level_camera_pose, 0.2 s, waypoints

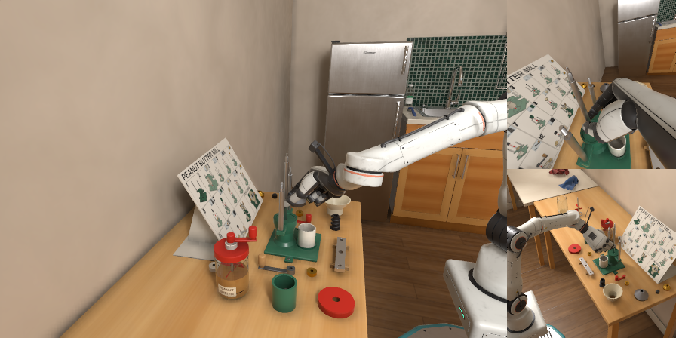R 100 416 859, -68 70 20, 29 1 96, 0, tips 21 53 176, 23 80 178, 9 64 89, -14 61 79, -31 59 72. Base. Camera 568, 0 34 94, 100 1 0
R525604465432570520529501596000t500500500i500500500m500500500r500500500l500500500 B500500500

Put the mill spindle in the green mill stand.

R525604465432570519529501596000t502514495i503486495l501500500
